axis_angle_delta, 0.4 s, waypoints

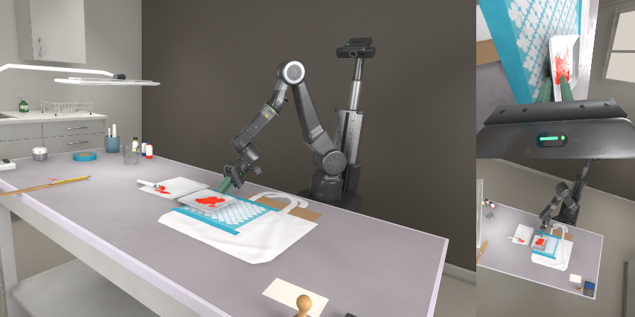R 526 -245 29, 83 1 -55, 55 1 83, 18. Camera 1458 490 450, -79 -57 -23, -59 80 7

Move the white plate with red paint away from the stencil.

position: -2.1 0.0 1.8; rotation: 0.09 0.69 0.72 2.1; gripper: 3.0
